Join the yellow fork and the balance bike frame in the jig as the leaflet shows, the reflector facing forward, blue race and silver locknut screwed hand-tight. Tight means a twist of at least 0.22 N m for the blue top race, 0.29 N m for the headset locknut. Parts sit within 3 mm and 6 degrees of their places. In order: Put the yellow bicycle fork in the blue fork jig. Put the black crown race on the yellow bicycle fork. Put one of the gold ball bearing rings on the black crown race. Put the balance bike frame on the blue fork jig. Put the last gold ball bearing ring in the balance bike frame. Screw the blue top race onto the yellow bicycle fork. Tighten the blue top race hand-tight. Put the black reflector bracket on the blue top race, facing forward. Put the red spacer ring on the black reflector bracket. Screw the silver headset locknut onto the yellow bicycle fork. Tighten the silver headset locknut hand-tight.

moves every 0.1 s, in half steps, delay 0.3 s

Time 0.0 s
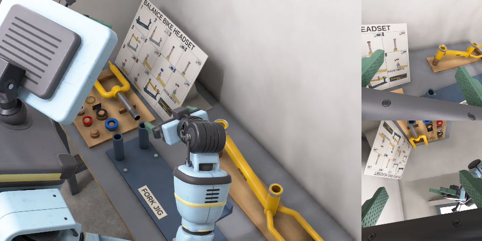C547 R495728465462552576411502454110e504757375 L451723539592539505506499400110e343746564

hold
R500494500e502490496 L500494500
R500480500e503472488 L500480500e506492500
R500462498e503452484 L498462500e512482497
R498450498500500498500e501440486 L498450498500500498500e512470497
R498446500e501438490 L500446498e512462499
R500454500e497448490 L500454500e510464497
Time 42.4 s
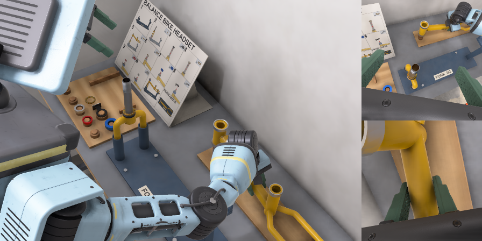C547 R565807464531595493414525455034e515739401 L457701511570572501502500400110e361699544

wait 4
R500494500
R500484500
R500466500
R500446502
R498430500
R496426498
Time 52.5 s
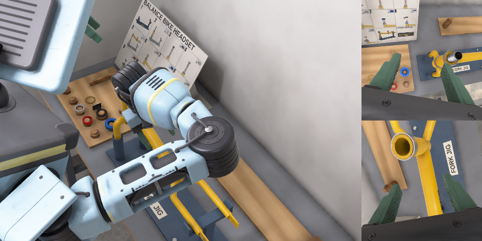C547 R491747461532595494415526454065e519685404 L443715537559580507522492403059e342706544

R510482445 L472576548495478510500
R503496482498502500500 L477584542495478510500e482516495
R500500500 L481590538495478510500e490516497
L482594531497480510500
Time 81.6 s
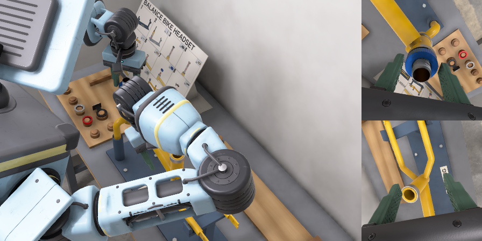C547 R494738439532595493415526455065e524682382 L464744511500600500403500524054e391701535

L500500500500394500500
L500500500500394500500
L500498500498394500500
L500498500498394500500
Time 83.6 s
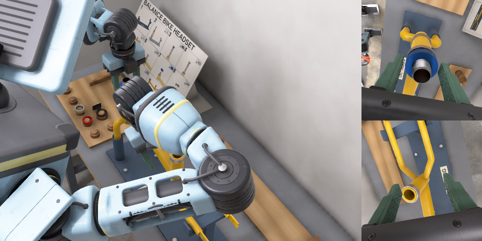C547 R494738439532595493415526455065e524682382 L464744511500600501577499563054e391697535

L500500500500586500490
L500500500502604500490
L500500500502608500500
L500500500502608500500
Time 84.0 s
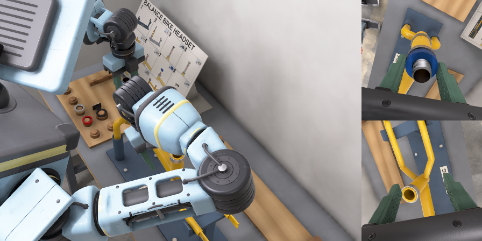C547 R494738439532595493415526455065e524682382 L464744511500600500580500561046e390697535

L500500500502608500500
L500500500502608500500
L500500500502608500500
L500500500502606500500
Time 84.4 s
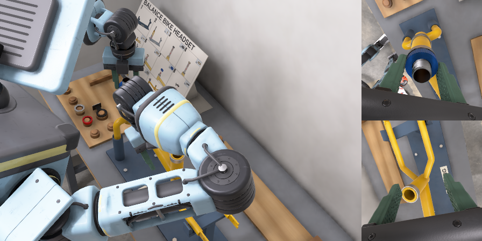C547 R494738439532595493415526455065e524682382 L464744511500600500600500493046e391698535

L500500500502608500500e500496500
L500500500502608500500
L498500500502606500500
L498500502502606500500
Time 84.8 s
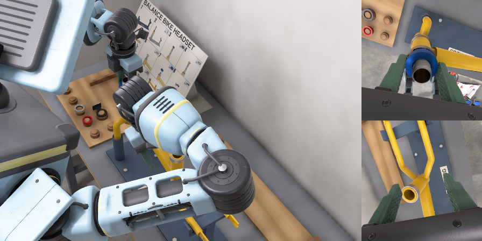C547 R494738439532595493415526455065e524682382 L464744511500600500554500416046e391699535

L500500502502608500500
L500500502502608500500
L500500500504608500500
L500500500504608498500
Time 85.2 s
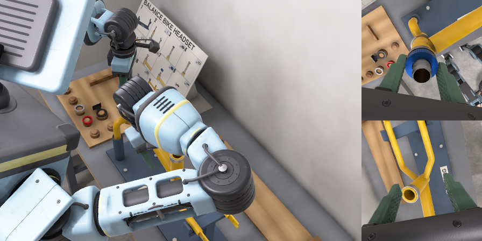C547 R494738439532595493415526455065e524682382 L464744511500600499475499403046e391700535

L500500500502608498500
L500500502502608498500
L500500502502608498500e498496500
L500500502502606498500
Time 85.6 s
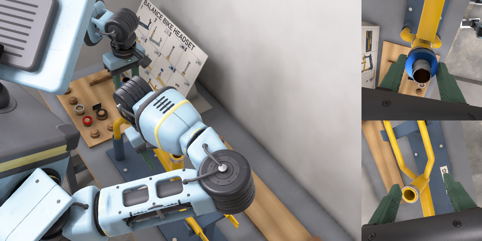C547 R494738439532595493415526455065e524682382 L464744511499600499417499444046e391700535

L500500502502606498500
L500500502500608498500
L500500500500608498500
L500500500500608498500
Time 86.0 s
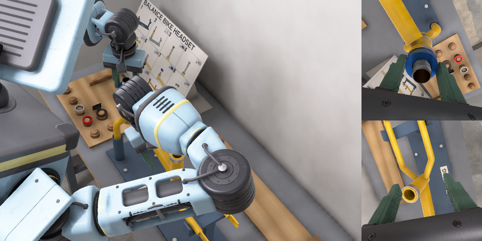C547 R494738439532595494415526455065e524682382 L464744511499600500403499523046e391700535

L502500500500608498500
L502500500500608500500
L502500500502600500500
L500500500500562498500
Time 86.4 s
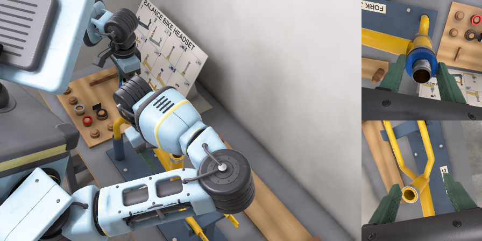C547 R494738439532595493415526455065e524682382 L464744511499600500460500592046e391701535

hold
L500500500500504500500
hold
hold
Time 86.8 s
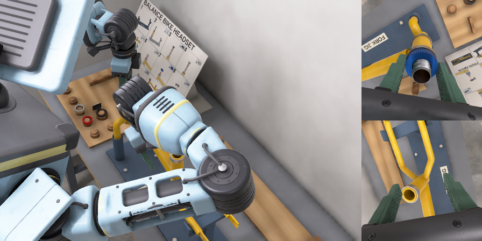C547 R494738439532595493415526455065e524682382 L464744511500600500517500599046e391702535

L500500500500496500515
L500500500500486500508
L500500500500450500500
L500500500500412500500e500492500
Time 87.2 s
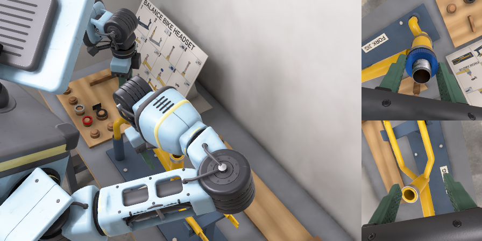C547 R494738439532595493415526455065e524682382 L464744511500600500518500598047e391702535

L500500500498396500500
L500498500498394500500
L500500500498394500500
L500500500500394500500
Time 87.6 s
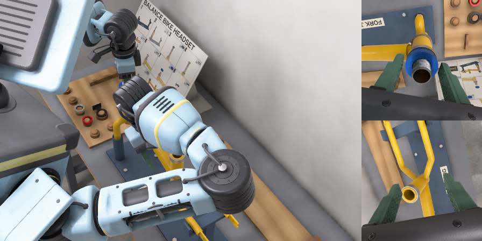C547 R494738439532595493415526455065e524682382 L464744511500600500471500596054e391701535

L500500500500394500500
L500500500498394500500
L500500500498394500500
L500500500498392500500
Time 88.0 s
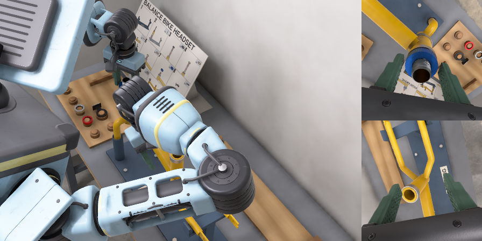C547 R494738439532595493415526455065e524682382 L464744511500600500415500553054e391701535

L500500500498392500500e500492500
L500500500500394500500
L500500500500394500500
L500500500498394500500
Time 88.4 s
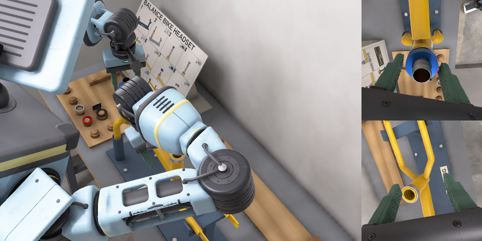C547 R494738439532595493415526455065e524682382 L464744511500600500403500474054e391701535

L500500500498394500500
L500500500500394500500
L500500500500394500500
L500500500498394500500
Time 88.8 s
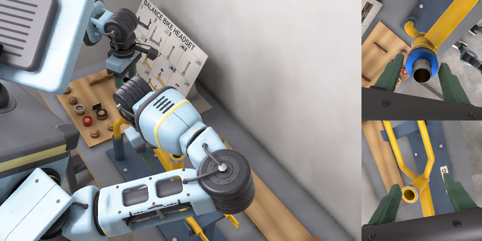C547 R494738439532595493415526455065e524682382 L464744511500600500462500408054e391700535

L500500500498394500500
L500500500500394500500e500490500
L500500500500394500500
L500500500498394500500
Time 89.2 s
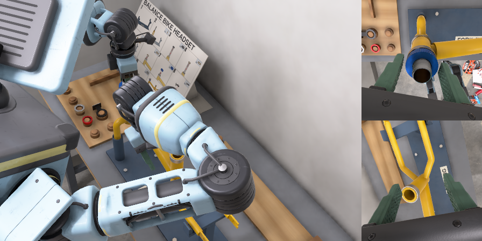C547 R494738439532595493415526455065e524682382 L464744511500600500541500409054e391700535

L500498500498394500500
L500500500500394500500
L500500500500392500500
L500500500498394500500
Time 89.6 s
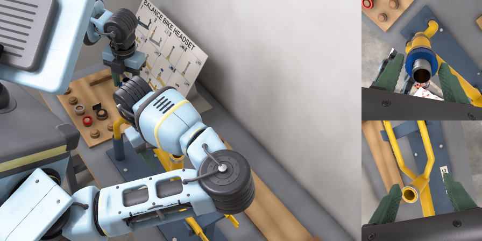C547 R494738439532595493415526455065e524682382 L464744511500600500595500468054e391698535

L500500500498394500500
L500500500498400502460
L500500500498436500460
L500500500500480500460
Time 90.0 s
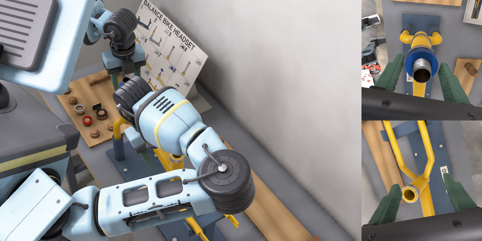C547 R494738439532595493415526455065e524682382 L464744511500600500588500547054e391698535

L500500500500538500490
L500500500502586500490e498496500
L500500500502604500490
L500500500502608500500
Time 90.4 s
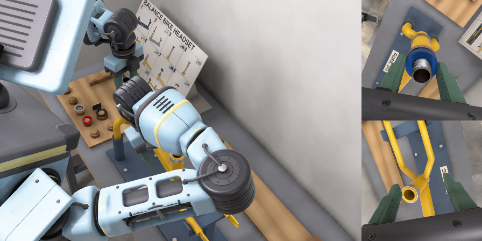C547 R494738439532595493415526455065e524682382 L464744511500600500568500573046e391698535

L500500500502608500500
L500500500502608500500
L500500500500608500500
L500500500500608500500
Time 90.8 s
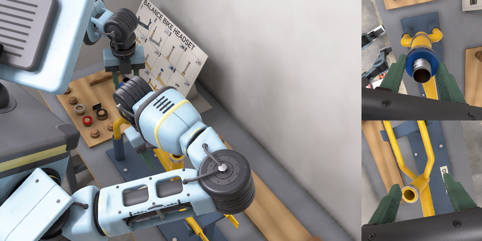C547 R494738439532595493415526455065e524682382 L464744511500600500599500514046e391698535

L500500500502608500500
L500500500502608498500
L500502500502608500500
L500502500500608500500
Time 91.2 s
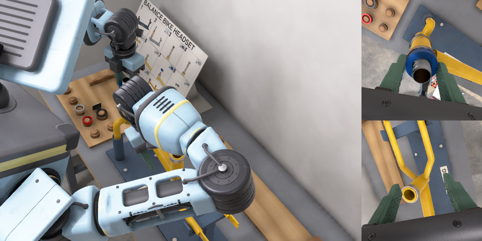C547 R494738439532595493415526455065e524682382 L464744511500600500570500429046e391699535

L500502502500606500500e500496500
L500502502502606500500
L500502502502608500500
L500502502502608500500
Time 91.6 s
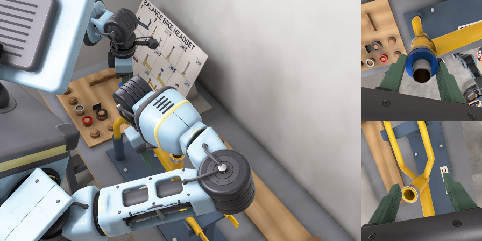C547 R494738439532595494415526455065e524682382 L464744511500600500506500400046e391700535

L500502502502608500500
L500502502502608498500
L500502502502608498500
L500502502502608498500
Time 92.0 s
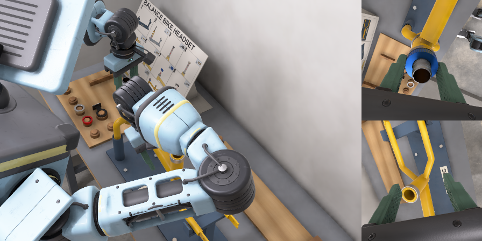C547 R494738439532595493415526455065e524682382 L464744511499600499424499435046e391700535

L500502500502606498500
L500502500502606498500
L500502500502608498500
L500502500502608498500
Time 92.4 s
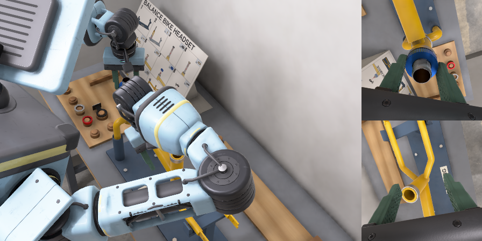C547 R494738439532595493415526455065e524682382 L464744511499600499400499502046e391701535

L500502500502608498500e500496500
L500502500500608500500
L500502500500608500500
L500502500500600500500
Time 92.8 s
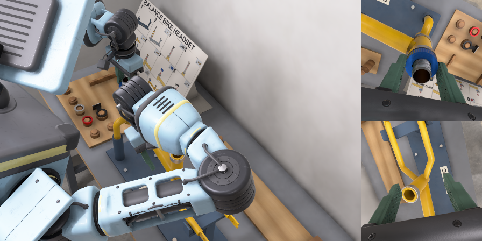C547 R494738439532595493415526455065e524682382 L464744511500600500442499581046e391701535

L500502500500562500500
hold
hold
L500502500500500500500
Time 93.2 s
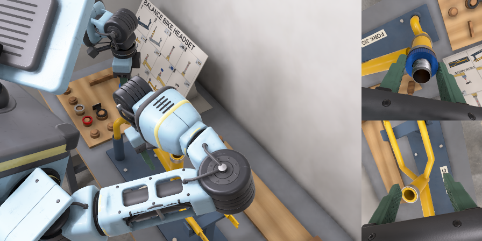C547 R494738439532595493415526455065e524682382 L464744511500600500513500599046e391701535

L500502500500500500514
L500502500500496500508
L500500500500486500500
L500498500500452500500
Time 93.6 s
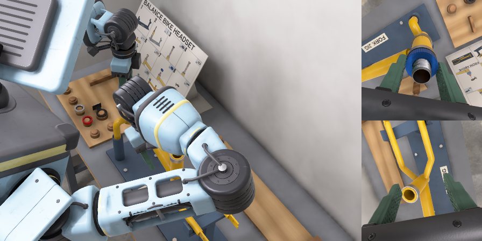C547 R494738439532595493415526455065e524682382 L464744511500600500517500599046e391701535

L500498500500416500500
L500500500500400500500
L500500500500398500500
L500500500498398500500
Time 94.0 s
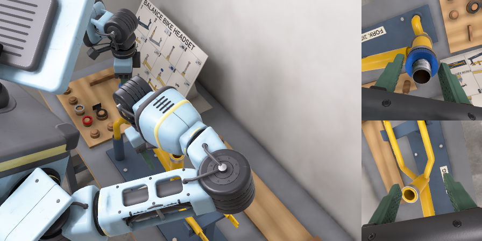C547 R494738439532595493415526455065e524682382 L464744511500600500491500600054e391701535

L500500500498398500500e500492500
L500500500498398500500
L500500500500398500500
L500500500500398500500
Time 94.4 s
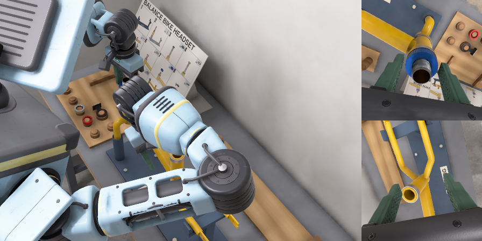C547 R494738439532595493415526455065e524682382 L464744511500600500423500564054e391701535

L500500500498398500500
L500500500498398500500
L500500500500398500500
L502500500500398500500
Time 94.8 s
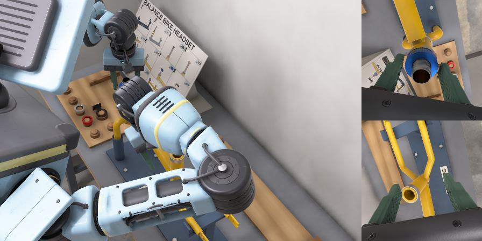C547 R494738439532595493415526455065e524682382 L464745511499600500400499501054e391700535

L502500500500398500500
L500500500498398500500
L500500500498398500500
L500500500500398500500e498490500
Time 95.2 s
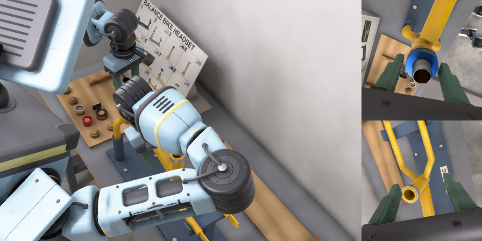C547 R494738439532595493415526455065e524682382 L464745511500600500436500423054e391700535

L500500500500398500500
L500498500500398500500
L498502500500398500500
L500500500500398500500
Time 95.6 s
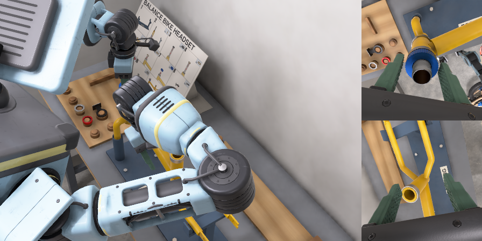C547 R494738439532595493415526455065e524682382 L464744511500600500509500400054e391700535

L500500500498398500500
L500500500498398500500
L500500500500404500460
L500500500500438500460
